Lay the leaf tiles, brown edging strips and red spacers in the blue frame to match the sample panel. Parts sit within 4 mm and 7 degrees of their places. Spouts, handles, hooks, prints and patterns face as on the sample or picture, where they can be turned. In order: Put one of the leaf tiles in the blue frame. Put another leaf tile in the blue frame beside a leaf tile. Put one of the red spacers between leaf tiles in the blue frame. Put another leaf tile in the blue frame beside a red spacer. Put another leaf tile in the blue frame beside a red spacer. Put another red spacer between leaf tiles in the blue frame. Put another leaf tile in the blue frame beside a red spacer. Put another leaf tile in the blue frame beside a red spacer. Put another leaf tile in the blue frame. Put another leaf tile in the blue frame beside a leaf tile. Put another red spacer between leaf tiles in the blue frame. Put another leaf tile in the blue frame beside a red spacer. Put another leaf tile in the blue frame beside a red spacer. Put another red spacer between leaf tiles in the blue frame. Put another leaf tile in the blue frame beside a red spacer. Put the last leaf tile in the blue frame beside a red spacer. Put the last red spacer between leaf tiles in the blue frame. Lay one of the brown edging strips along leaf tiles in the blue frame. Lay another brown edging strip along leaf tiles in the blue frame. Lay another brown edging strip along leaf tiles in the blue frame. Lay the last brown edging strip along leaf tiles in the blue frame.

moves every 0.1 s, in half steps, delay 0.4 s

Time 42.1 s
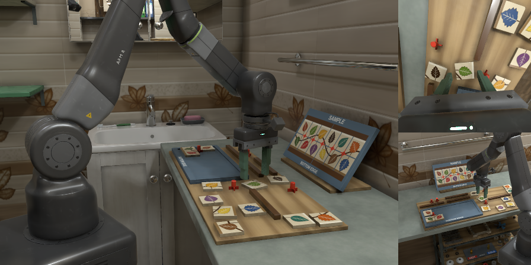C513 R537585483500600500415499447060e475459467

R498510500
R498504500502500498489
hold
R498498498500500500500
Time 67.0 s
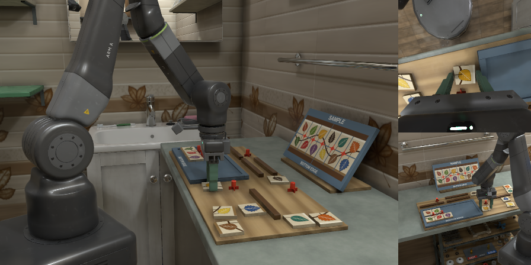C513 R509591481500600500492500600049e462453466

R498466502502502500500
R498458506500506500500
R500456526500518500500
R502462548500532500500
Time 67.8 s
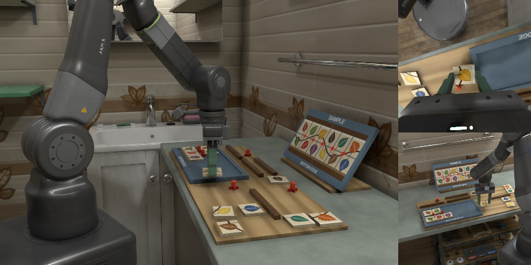C513 R509580487500600500506500600050e455450463

R504500604502572500500
R506500604502572500500
R506502602502570500500
R504506600502568498500
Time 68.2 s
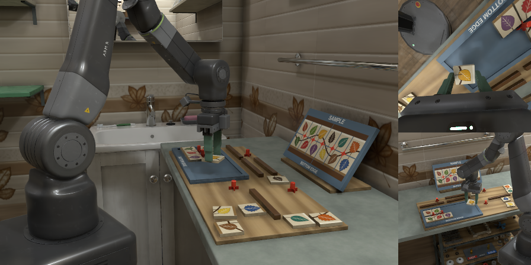C513 R511578509500600500553500585050e457453473

R503510586502560500500
R503512566502548500500
R503512540502530500500
R502508520502514500500
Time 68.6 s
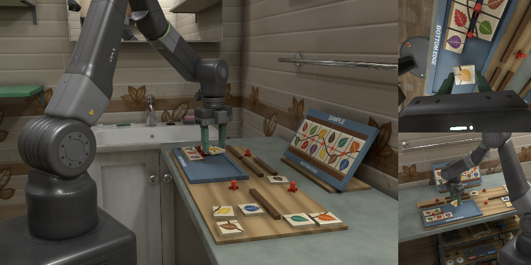C513 R512579532501600500589499546050e459459485

hold
R498500498500502500500
hold
R500498498
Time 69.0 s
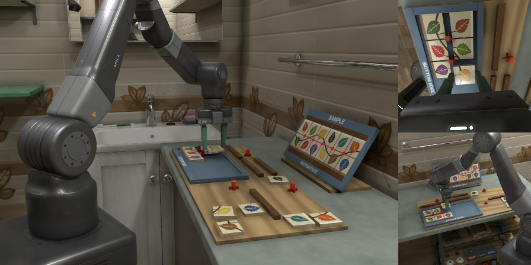C513 R513582543501600500597499522050e461464492

R500500498
R500510498
R500522500
R500524500
R500520498
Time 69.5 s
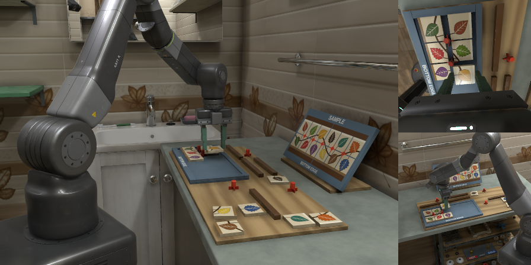C513 R513582543501600500598499521050e461464493

R498514500
R498508502
R498504500
R498502500500500500504
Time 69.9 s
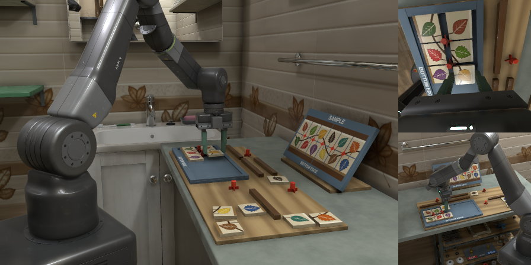C513 R513587543501600500598499521050e463466495

hold
hold
hold
R500498498
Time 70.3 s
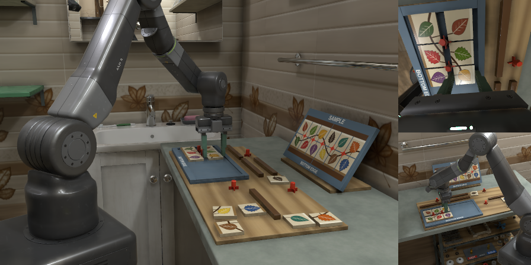C513 R513589543501600500598499521050e463467496

hold
hold
hold
hold
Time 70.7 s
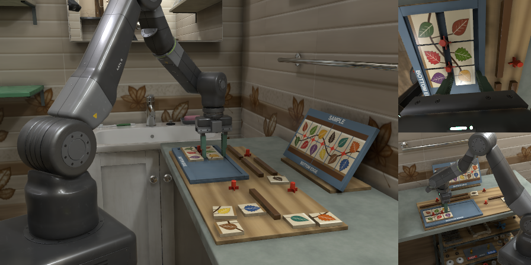C513 R513589544501600500598499521054e463467496

hold
hold
R500498496
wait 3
R498490498
R498482498
R500474494
R505468490500504500500
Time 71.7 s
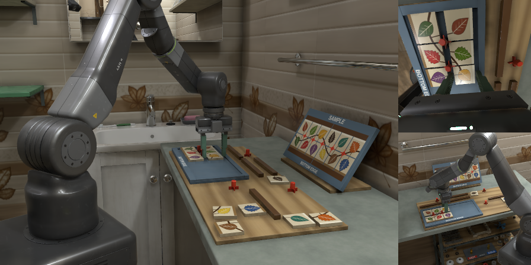C513 R513589543501600500598499521054e463467496

R514466471502512500500
R524470448502520500506
R536480423500530500500
R547490404500540500500
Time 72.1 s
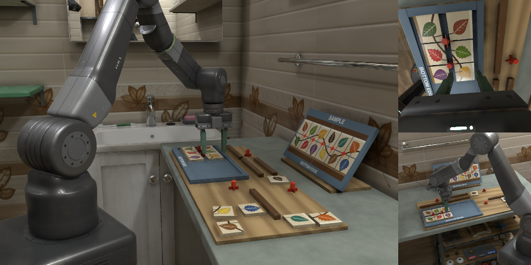C513 R513584542501600500598499520054e462465493

R550496394500544500500
R552498390500544500500
R552498390500544500500
R552498392500544500500
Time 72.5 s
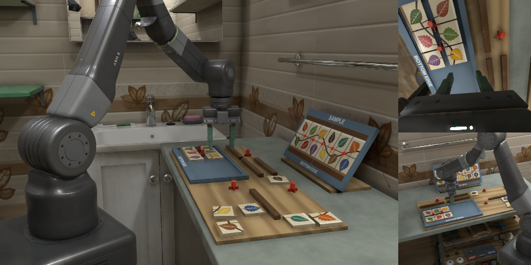C513 R521579527501600501600499498060e464460484

R552498392500544500500
R552500392498544500500
R552500392498544500500
R552498392500546500500
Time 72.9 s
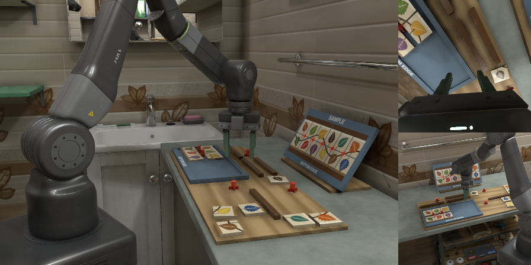C513 R532579503501600501594499465060e469458473

R550498390500546500500
R550498392498544500500
R552498392498544500500
R552500392500544500500
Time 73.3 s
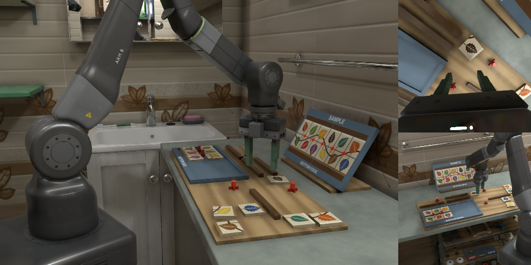C513 R544579479500600501576500435060e476459463

R550506394500544500500
R548510398498542500500
R541516411498536500500
R533520429498528498500
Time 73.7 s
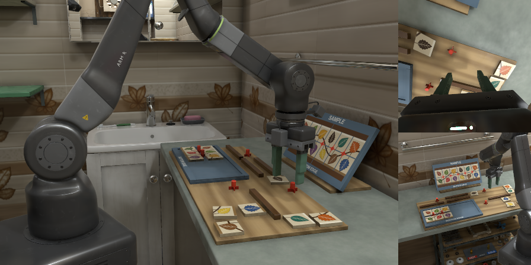C513 R556579455500600501550501413060e485461453

R519518456500518498500
R506514479500510500500
R502506494
hold
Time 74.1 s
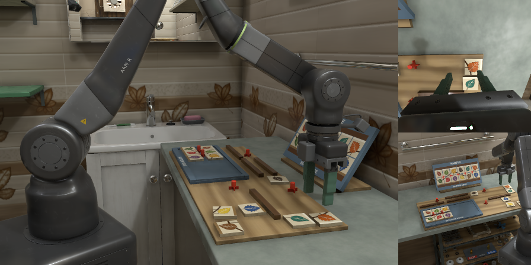C513 R566583435500600500524500403060e494467445

R498498500
hold
hold
hold
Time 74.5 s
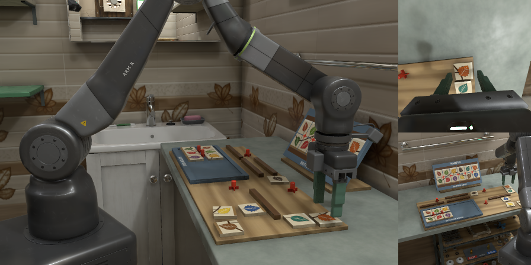C513 R567585432499600500519500402060e496468444

R496498502
R494498504
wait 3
R498512500
R498524500
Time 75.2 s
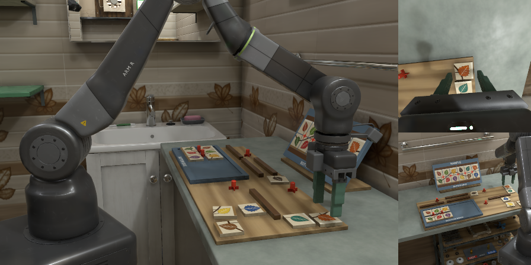C513 R567585433500600500520500402060e496468444

R498524500
R498516500
R498508500
R498504500500500498489
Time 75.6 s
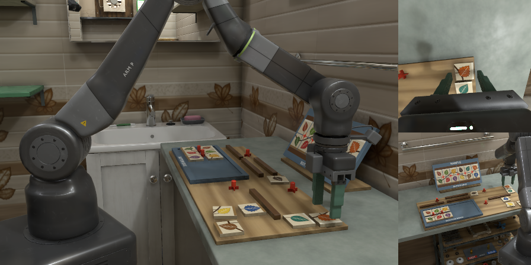C513 R567588433499600500520500402060e497469444

hold
hold
hold
hold
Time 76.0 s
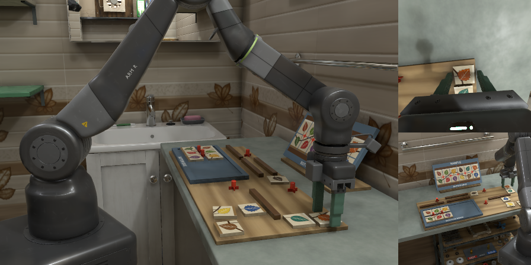C513 R567591433500600500520500402060e498471444

hold
R498496500
R496488500
R496478502
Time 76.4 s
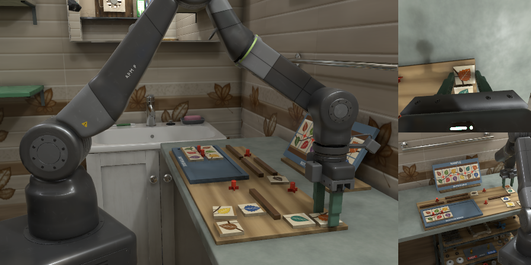C513 R567591433500600500520500402050e498471444

R496466504500498500500
R493456509500494500500
R480454526500482500500
R468460549500470500500
R452474574500454500500
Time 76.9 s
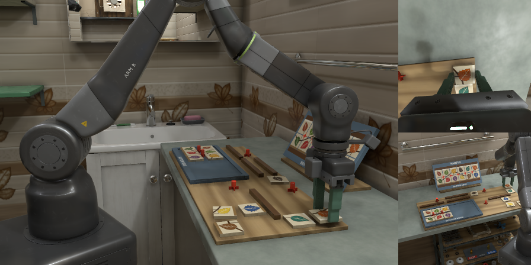C513 R567587433500600500520500402050e496469444

R439488591500442500500
R434494601500438498500
R432496604500436498500
R432498604500434500500
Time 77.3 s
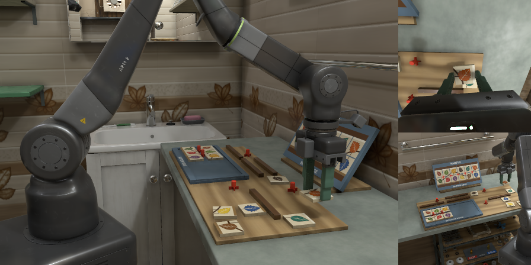C513 R560579443500600500542500409050e487463449

R432498604500434500500
R432498604500434500500
R432500604500434500500
R434502601500434500500
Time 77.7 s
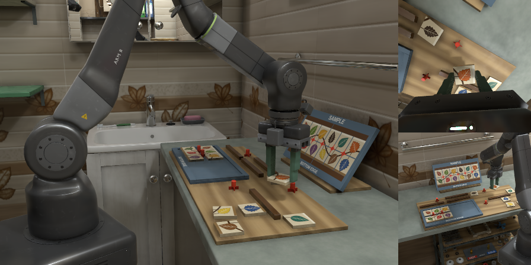C513 R546578466501600500580499440050e477458458

R435506599500438500500
R442510585502446500500
R455514568502456500500
R473512542500472500500
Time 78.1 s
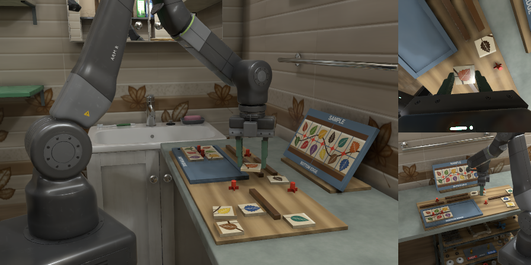C513 R531578489501600500599498487050e468455467

R486508521500488500500
R494502506
hold
hold
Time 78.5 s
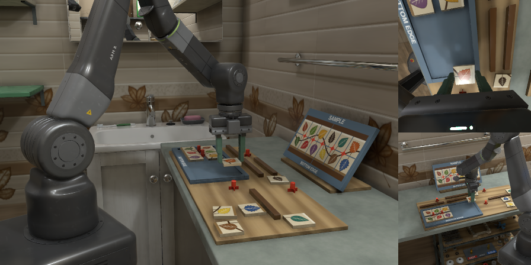C513 R522581504502600500598498520050e464456473

hold
hold
R500498496
R502500496500498500500
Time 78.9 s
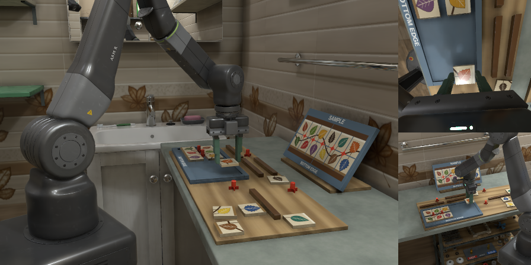C513 R521582505502600500598498521050e464456474

R500500498
hold
hold
R498510498
R498522498
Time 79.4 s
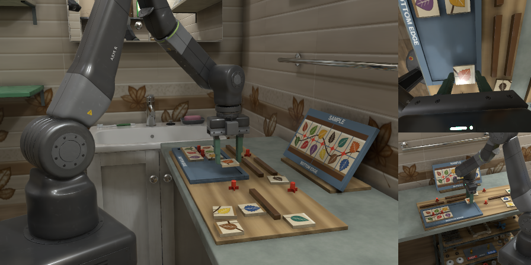C513 R521582505502600500598498522050e464456474

R498526500
R498522498
R500514496
R500508494
hold
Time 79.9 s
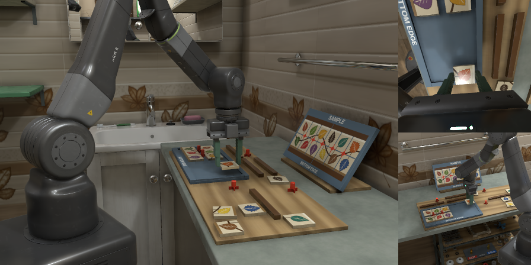C513 R521585505502600500598498522050e466458476

R498502498500502500504
R500500498
hold
hold
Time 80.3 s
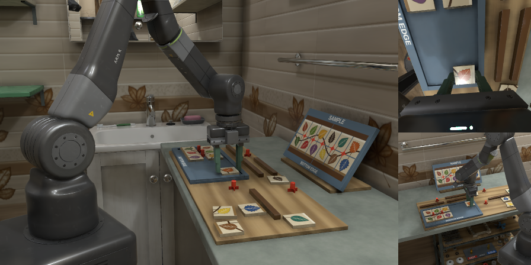C513 R521588504502600500598498522050e467459477

hold
hold
hold
R498492498
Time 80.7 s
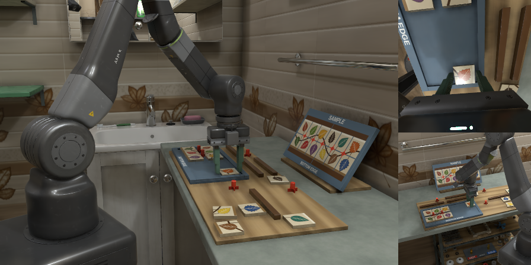C513 R521589504501600500598499521054e468459477

R498482498
R498472496
R499468490500506500500
R502466474502520500500
R506470451500536500506
R510480427500554502500
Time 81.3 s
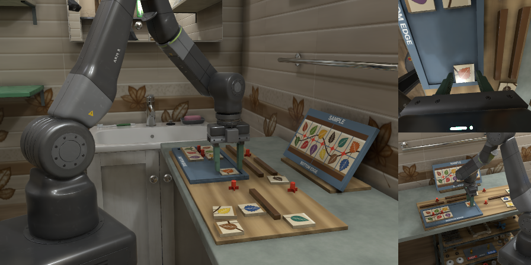C513 R521585504502600500598499521054e466457475

R513490411500568502500
R512496401500574500500
R512498399500576500500
R514500399500578500500
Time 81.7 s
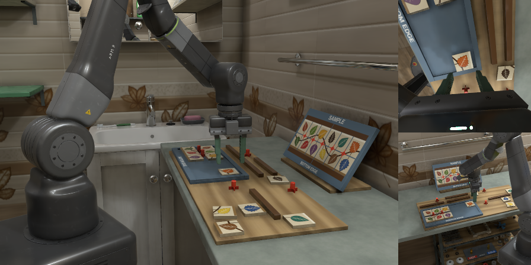C513 R523579494501600500600499495059e463454468

R514500399500578500500
R512506399500576500500
R513512403500574500500
R512518417498564502500
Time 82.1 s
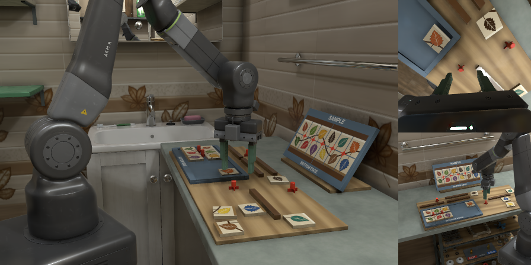C513 R526579472501600500580500440060e464452458

R509522433498550502500
R505520460498532500500
R502512480500516498500
R500506494
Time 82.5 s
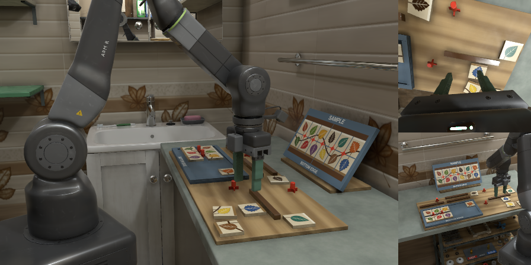C513 R529582451500600501537501407060e469453451

hold
hold
hold
hold
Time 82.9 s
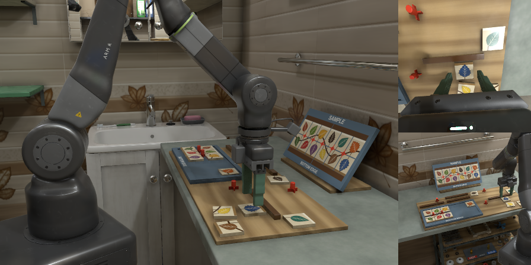C513 R530585445500600501522501402060e472454449

hold
hold
R496500502
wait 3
R498512500
R498524500
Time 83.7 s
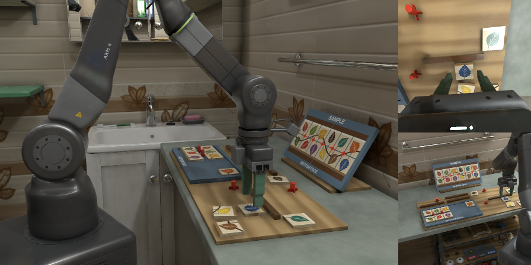C513 R530585445500600500522500402060e472454449

R500524500
R500516500
R498510500
R498504500500500500489
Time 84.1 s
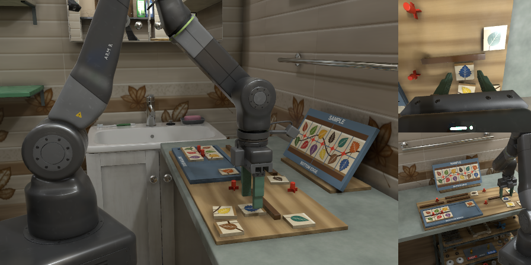C513 R530588445500600500522500402060e474455450

hold
hold
hold
hold
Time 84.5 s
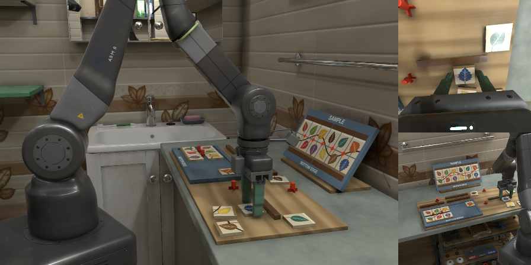C513 R530591445500600500522500402060e477456450

R498490500
R498478500
R498466502500498500500
R496458504500494500500
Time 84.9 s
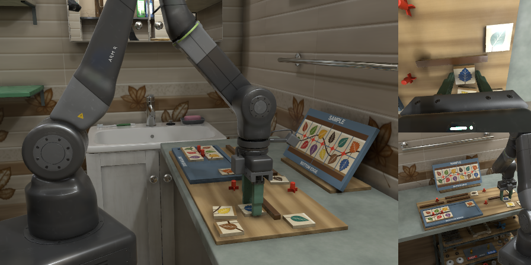C513 R530591445500600500522500402050e477456450

R493456511500482500500
R488460521500468500500
R484474531500450500500
R481488540500436500500
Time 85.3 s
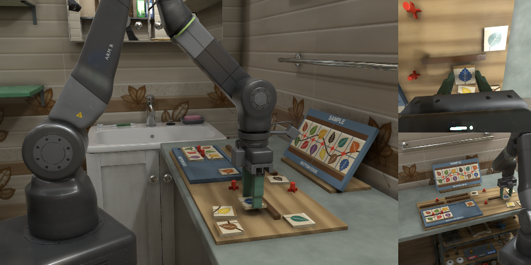C513 R530584446500600500524500403050e471454449

R479496544500430500500
R477498546500428500500
R479498546500428500500
R479498544500428500500
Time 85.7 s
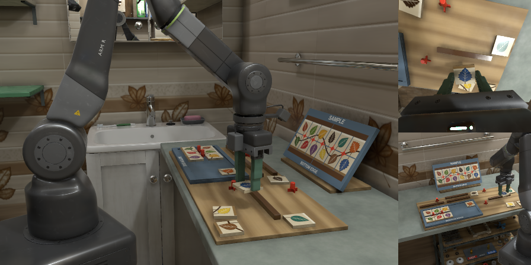C513 R527578452500600500557500418050e465451450

R477500544500428500500
R477500544500428500500
R479498544500428500500
R479498546502428500500
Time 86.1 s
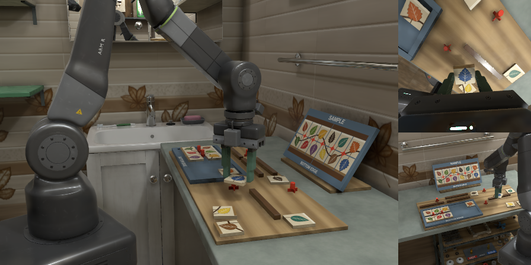C513 R523578462500600500592500460050e462450454

R479500546502428500500
R479500544500428500500
R477498544500428500500
R477498544500428500500
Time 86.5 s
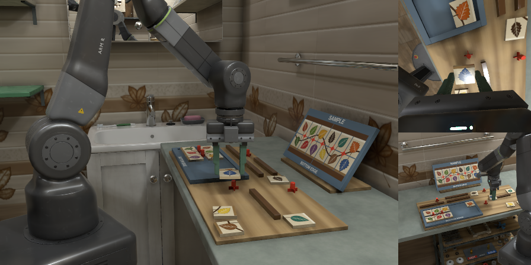C513 R518578472500600500599500514050e459450457

R479498544500428500500
R479500546502428500500
R479500546502428500500
R479500544500428500500
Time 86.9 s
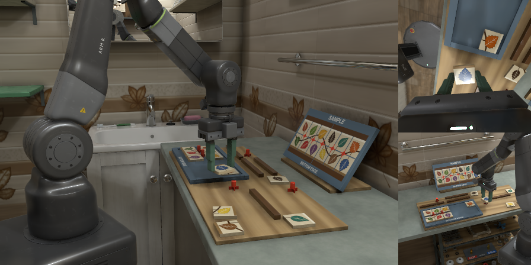C513 R514578482500600499576500565050e456450461

R479502542500428500500
R479506542500430500500
R483510535500440500500
R486512529500452500500
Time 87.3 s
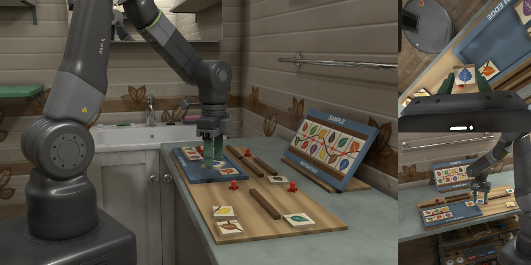C513 R509578492500600500531500595050e455450464

R491512517502470500500
R495508508502486500500
R498504502
hold
